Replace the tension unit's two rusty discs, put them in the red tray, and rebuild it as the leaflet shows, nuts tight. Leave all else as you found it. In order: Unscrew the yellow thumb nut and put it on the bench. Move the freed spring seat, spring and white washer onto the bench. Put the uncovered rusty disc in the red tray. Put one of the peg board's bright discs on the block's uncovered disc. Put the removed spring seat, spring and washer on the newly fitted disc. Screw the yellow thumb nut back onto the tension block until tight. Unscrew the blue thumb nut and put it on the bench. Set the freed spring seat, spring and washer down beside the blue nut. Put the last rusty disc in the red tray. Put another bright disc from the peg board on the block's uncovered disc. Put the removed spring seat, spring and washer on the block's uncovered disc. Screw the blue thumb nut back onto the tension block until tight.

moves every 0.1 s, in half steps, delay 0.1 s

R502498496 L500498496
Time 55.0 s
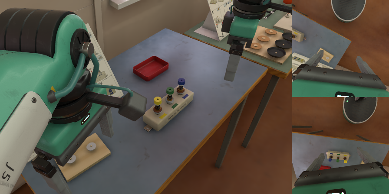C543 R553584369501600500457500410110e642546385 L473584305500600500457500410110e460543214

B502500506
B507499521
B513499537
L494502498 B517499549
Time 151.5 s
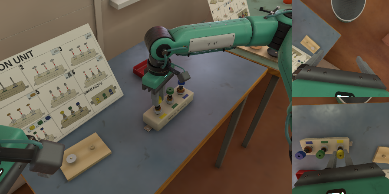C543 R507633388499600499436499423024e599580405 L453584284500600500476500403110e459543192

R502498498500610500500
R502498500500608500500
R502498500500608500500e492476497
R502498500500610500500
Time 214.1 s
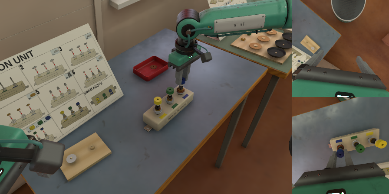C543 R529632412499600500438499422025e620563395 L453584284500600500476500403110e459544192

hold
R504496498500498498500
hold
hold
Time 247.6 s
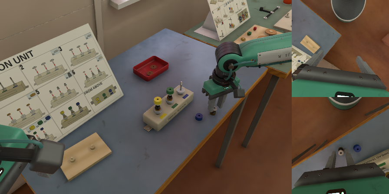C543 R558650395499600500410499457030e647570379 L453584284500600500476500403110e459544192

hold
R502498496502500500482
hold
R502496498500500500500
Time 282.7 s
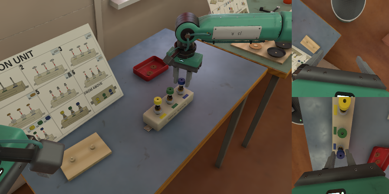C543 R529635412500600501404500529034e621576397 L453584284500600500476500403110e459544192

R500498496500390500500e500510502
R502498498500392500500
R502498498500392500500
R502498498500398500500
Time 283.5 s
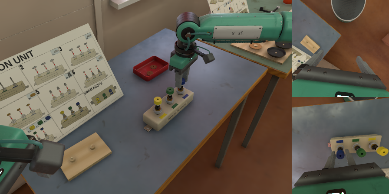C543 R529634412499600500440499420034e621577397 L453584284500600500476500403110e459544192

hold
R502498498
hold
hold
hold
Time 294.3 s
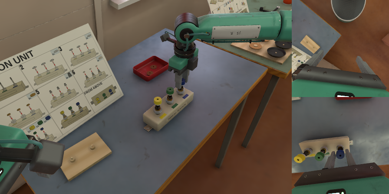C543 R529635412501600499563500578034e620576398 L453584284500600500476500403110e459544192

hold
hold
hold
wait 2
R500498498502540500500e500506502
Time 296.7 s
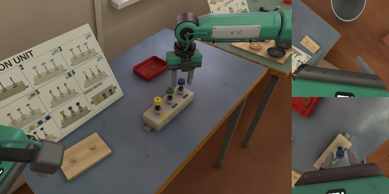C543 R529634411501600499599500514045e620576398 L453584284500600500476500403110e459544192

R507426492
R515414485
R524416478
R524430476
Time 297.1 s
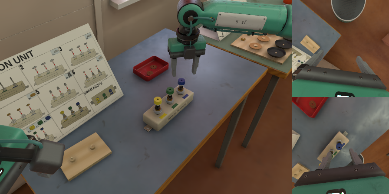C543 R531617409501600499599500514060e623575397 L453584284500600500476500403110e459544192

R517450481
R511470489
hold
hold
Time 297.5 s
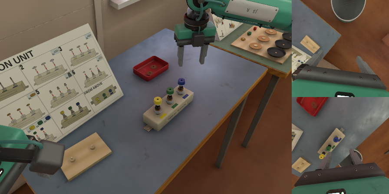C543 R534608406501600499599499514060e624575396 L453584284500600500476500403110e459544192

hold
hold
hold
hold
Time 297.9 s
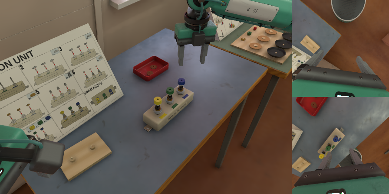C543 R534608406501600499599499514060e624575396 L453584284500600500476500403110e459544192

hold
hold
hold
hold
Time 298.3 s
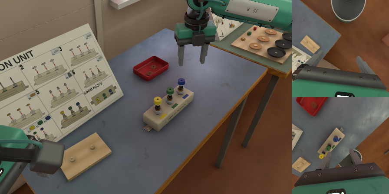C543 R534608406501600499599499514060e624575396 L453584284500600500476500403110e459544192

done
